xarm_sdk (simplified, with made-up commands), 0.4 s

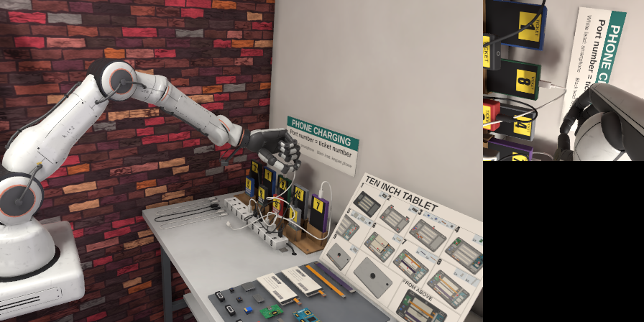R 888 24 227, 37 -81 -46, 93 35 12, 0, tips 24 57 153, 27 78 157, 9 62 97, -14 60 85, -31 57 78. Base. Camera 134 -944 662, 46 83 -32, 88 -48 3
arm.set_servo_cartesian([888.1, 23.7, 226.8, 165.2, 61.4, 97.6])
arm.set_gripper_position(0)
arm.move_thumb(24.1, 56.6, 153.5)
arm.move_index(27.0, 77.9, 156.6)
arm.move_middle(9.4, 61.9, 96.6)
arm.move_ring(-14.1, 59.6, 85.2)
arm.move_little(-30.7, 56.7, 77.7)
base.move(0.0, 0.0, 0.0)

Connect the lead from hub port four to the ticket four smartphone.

arm.set_servo_cartesian([812.0, 44.1, 228.5, 153.9, 52.2, 92.8])
arm.set_gripper_position(30)
arm.move_thumb(23.7, 48.4, 154.4)
arm.move_index(26.0, 85.1, 156.7)
arm.move_middle(8.8, 62.0, 104.8)
arm.move_ring(-14.1, 59.3, 91.8)
arm.move_little(-30.4, 56.4, 81.4)
